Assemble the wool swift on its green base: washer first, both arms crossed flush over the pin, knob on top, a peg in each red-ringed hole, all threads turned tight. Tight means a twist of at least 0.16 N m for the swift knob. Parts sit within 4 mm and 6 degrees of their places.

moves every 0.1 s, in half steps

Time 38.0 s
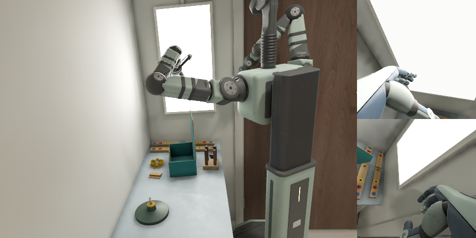C520 R577597616500600500436499577029t513511591i514568592m505537562r492534555e644501589 L505574606548582531555500416081t513510603i518411604m503411605r489410602e477554509

Li501500500r500513501
Li502500500m501500500r500537494
Lm502500500r502553471
Lr502542456
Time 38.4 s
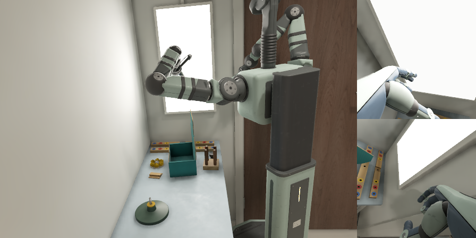C520 R577597615500600500436499577029t513511591i514568592m505537562r492534555e644501589 L504574606548582531555500416081t513510603i519411604m504411605r489446596e477554509

hold
hold
Lr500501494
R501498497 L502500499t500499500i500504501m500501500r500500496
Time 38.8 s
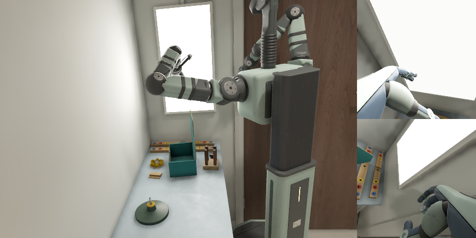C520 R577597615500600500436499577029t513511591i514568592m505537562r492534555e644501589 L505574606548582531555500416081t513511603i520411604m505411605r491466559e477554509

R493478492500496500500e512502508 L497526503501504502500t500496501i500507501m500504500
R482454486500490500500e529506519 L490558508500510504500t500493501i500510501m500508500
R471432481500486500500e537512531 L486588514498514505500t500490501i500510500m500510500
R469418480500484500500e535516536 L484604519498516505500t500489501i500510500m500511500
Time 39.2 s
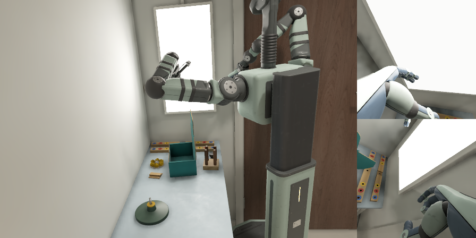C520 R573589613500600501431499573029t513511591i514568592m505537562r492534555e649502593 L502585608548583528550501413072t513504604i520422606m505418605r491466556e476558509

R472408483500482500500e531518537 L483612522498516507500t500489500i500504500m500511500
R480404486500482500500e527518537 L483612522498518507500t500496500i500504500m500505500
R493402492500484500500e524520536 L483610522498518507500t500497500m500504500
R504402500500486500500e523520532 L481610522498518507500t500496500i500503500m500502500r500500499
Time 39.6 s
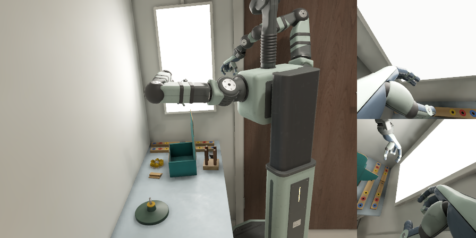C520 R568570610500600501423500564029t513511591i514568592m505537562r492534555e655506600 L498609613547586520538501408056t513495605i520428605m505427605r491466556e475563511

R521406509500488500500e526518524 L479610523499520509500t499500500i501500500m500501500
R534414517500490500500 L477610524499520509500t500499500i500501500m500501500
R539428519500492500500 L473608525498522507500i500499500
R539440519500496500500 L471606524498524507500t500499500
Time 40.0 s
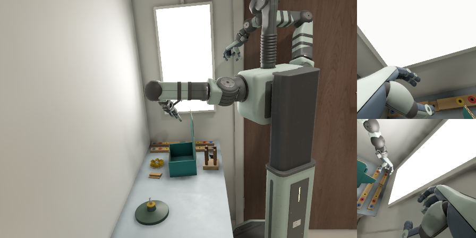C520 R573552613500600500418500558029t513511591i514568592m505537562r492534555e662508601 L493632618545588512524501403053t513494605i520429605m505428605r491466555e474564522

R528462513 L463604525498526507500
L453598529498530507500
L446586527500534506500
L442576527500534504500i500501500
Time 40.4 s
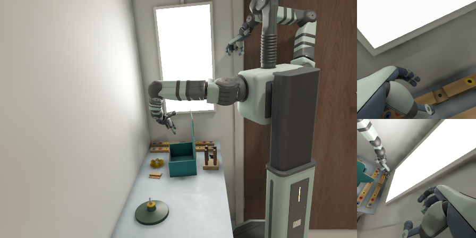C520 R576547615500600500418500557029t513511591i514568592m505537562r492534555e664508600 L483653623542591501502500400052t513493605i520428605m505428605r491466555e475569541

L462568517500526504500
L490560508500516504500
L506538500501506502500
L506514498
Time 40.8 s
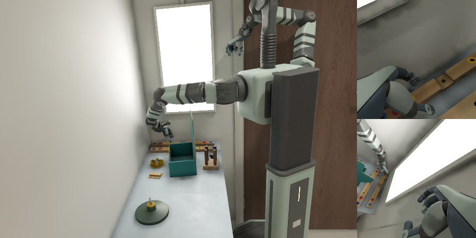C520 R576547615500600500418500557029t513511591i514568592m505537562r492534555e664508600 L479665626541591495488500401052t513493605i520429605m505429605r491466555e479579552

hold
hold
hold
hold
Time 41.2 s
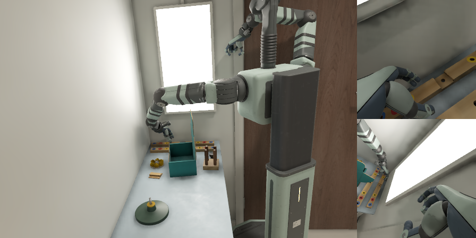C520 R576547615500600500418500557029t513511591i514568592m505537562r492534555e664508600 L478666625541591495488500401052t513493605i520429605m505429605r491466555e479579552

L503496501
L500496500
R504500499
hold
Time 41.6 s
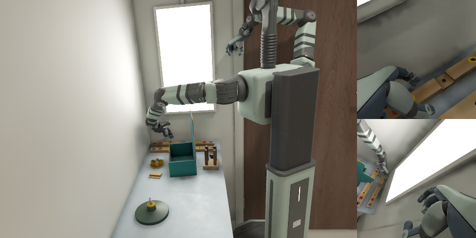C520 R576547615500600500418500557029t513511591i514568592m505537562r492534555e664508600 L478665626541591495489500401052t513493605i520429605m505429605r491466555e479579552

hold
L515508511500502500500
L528520523
L533532524501502502500
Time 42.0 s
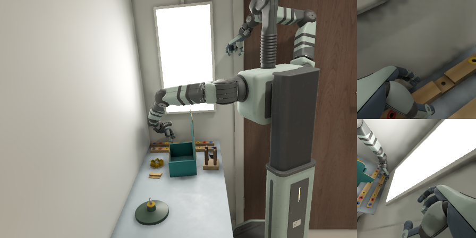C520 R576547615500600500418500557029t513511591i514568592m505537562r492534555e664508600 L481668629541591495487500401052t513493605i520429605m505429605r491466555e480581555

L530538516501502502500
L524536506
L519530499
L510518498m500499500
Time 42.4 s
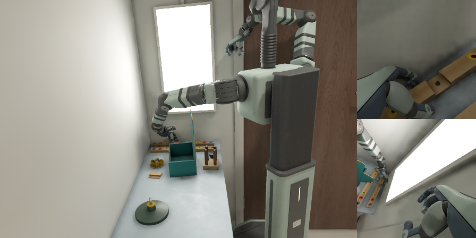C520 R576547615500600500418500557029t513511591i514568592m505537562r492534555e664508600 L486676630540591495487500401052t513493605i520429605m505429605r491466555e483586558

hold
hold
Lt500499500i500501500m500502500
Lt500496500i500505500m500505500
hold
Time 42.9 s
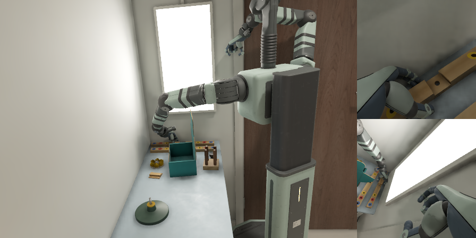C520 R576547615500600500418500557029t513511591i514568592m505537562r492534555e664508600 L486676630540591495487501401047t513491605i520431605m506432605r491466555e483587558

L504500499t500496500i500505500m500505500
Lt500496500i500505500m500505500
Lt500496500i500505500m500505500
Lt500496500i500505500m500505500
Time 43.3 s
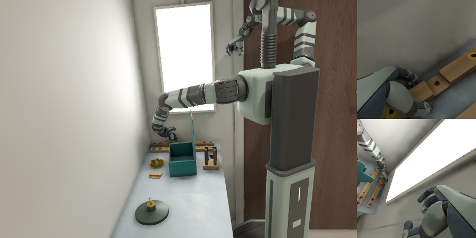C520 R577547615500600500418500557029t513511591i514568592m505537562r492534555e664508600 L486676631540592495487501401038t513487605i520437605m506436605r491466555e483587558

Lt500496500i500505500m500505500
Lt500495500i500505500m499505500
Lt500500499i500500499m499505500
Lt500498500i500502500m499500500
Lt501486497i499507498m500505498r500500499
Lt502474493i499514497m500511496r500500498
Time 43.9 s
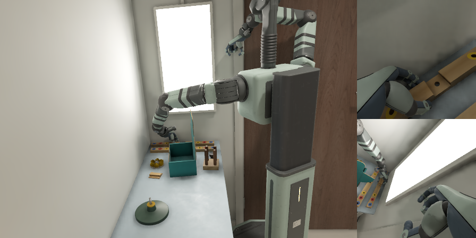C520 R577547615500600500418500557029t513511591i514568592m505537562r492534555e664508600 L486676630540591495487500401032t513484604i520440605m505439605r491466555e483587558

Lt503466488i498518495m499515494r500500497
L501494497t502471491i498516496m499513496
L502470499t502476493i498514496m499511496r500500498
L504440499500498500500t502477494i499513497m500511497r500500498
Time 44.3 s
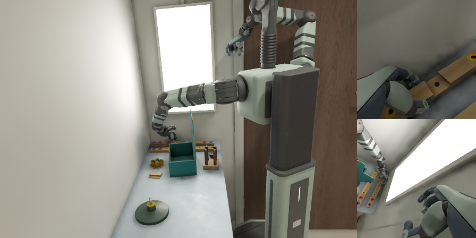C520 R576547615500600500418500557029t513511591i514568592m505537562r492534555e664508600 L486673630540591495487500401030t512483604i519440605m505440605r491466552e482585557

R504498499 L512408493500494500500t503475493i499514497r500500498e473432463
L523392482500490500500r500500498
L534384476500486500500t503472491i498515495m499513496r500499498
L536386471500484500500t504469489i498517494m499514495r500499498
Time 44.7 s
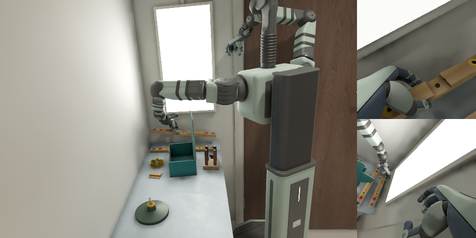C520 R576547615500600500418500557029t513511591i514568592m505537562r492534555e664508600 L490652627540592498495500400030t512483604i519441606m505440605r491466549e476570546

L539388472500484500500t504468488i498518494m499515494r500499498
L540390472500486500500m500514495
L542390475499490498500r500499499
L545390478499492498500
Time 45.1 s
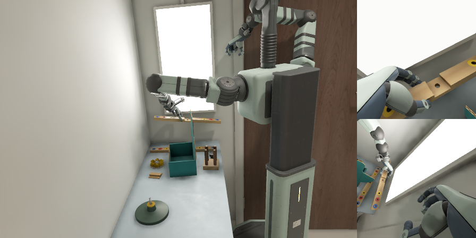C520 R576547615500600500418500557029t513511591i514568592m505537562r492534555e664508600 L497632622540592502504500400030t512483604i519441605m506440605r491465548e475559532

L549390481e505470462
L552390484500500500500e507470474
L553394486500504500500e509466486
L556394489500508500500e511462496
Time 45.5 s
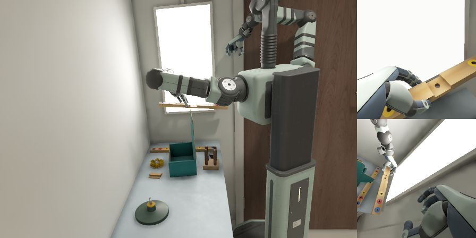C520 R576547615500600500418500557029t513511591i514568592m505537562r492534555e664508600 L508607618540592502505501400030t512483604i520441605m506440605r491464547e476552525

L559396492500512500500
L560396494499514498500
L561398496499516498500
L561400498500518500500
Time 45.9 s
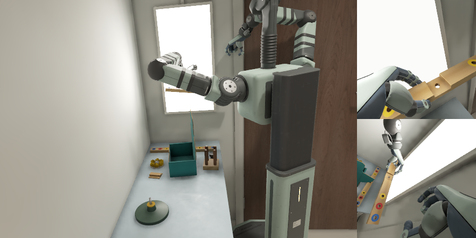C520 R576547615500600500418500557029t513511591i514568592m505537562r492534555e664509600 L519589617540591499496500400030t512483604i520441605m506440605r491464547e479543526

L558410499500516500500
L547428499499514498500
L527456498
L510484498
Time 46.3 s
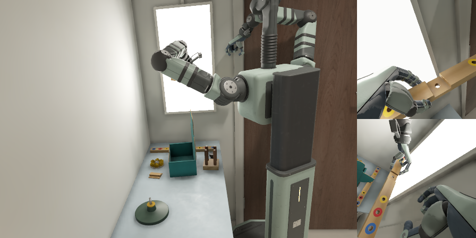C520 R577547615500600500418500557029t513511591i514568592m505537562r492534555e664508600 L528575617540591495487500401030t512483604i520441605m506440605r491464547e483535528

L502498499500500500500
hold
hold
B498502506
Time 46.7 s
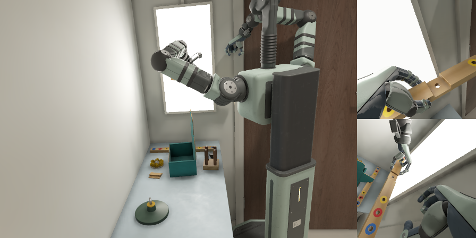C520 R576547615500600500418500557029t513511591i514568592m505537562r492534555e664509600 L528575617540591494487500401030t512483604i520441605m506440605r491464547e483535529

B494504516
B489507528
B485510539
L498496490 B481513549
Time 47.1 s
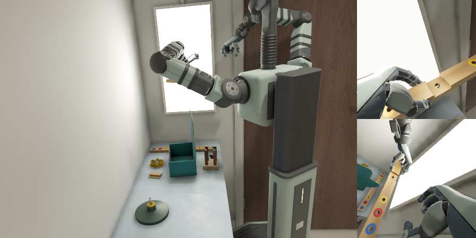C520 R568547607500600500413500550029t513511591i514568592m505537562r492534555e658508599 L520575604540591498495500400030t512483604i520441605m506440605r491464547e483535515

B478515558
B475516567
B472517573
B470518578
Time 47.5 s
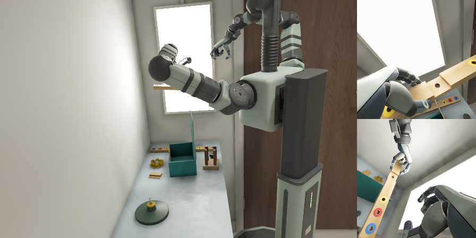C520 R552547586500600500405500532029t513511591i514568592m505537562r492534555e643508596 L505575574540591506515500401030t512483604i520441605m506440605r491464547e486535481

B469519581
B468519582
B468520582
B469519580
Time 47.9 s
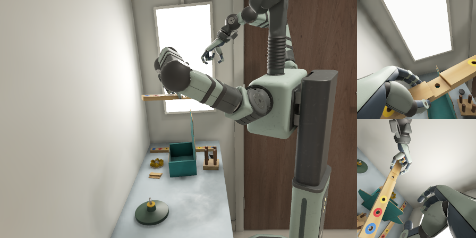C520 R538547557500600500400500509029t513511591i514568592m505537562r492534555e624508589 L496575534538591515538500407030t512483604i520441605m506440605r491464547e499535440

B471518576
B473517570
B476515563
B479513556
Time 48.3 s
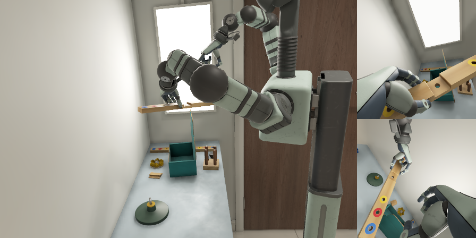C520 R533547531500600500401500489029t513511591i514568592m505537562r492534555e610509578 L495575500534591523555500417030t512483604i520441605m506440605r491464547e518535407

B483511546
Lt505468489r500499499 B487509535
B492506523
L501498504 B496503511
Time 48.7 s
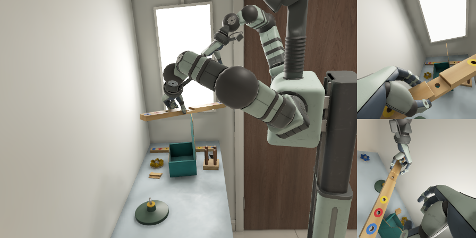C520 R532547518500600500402500480029t513511591i514568592m505537562r492534555e603509572 L498574484532591526563500422030t513483604i520441605m506441605r491464547e530535392

hold
hold
hold
hold
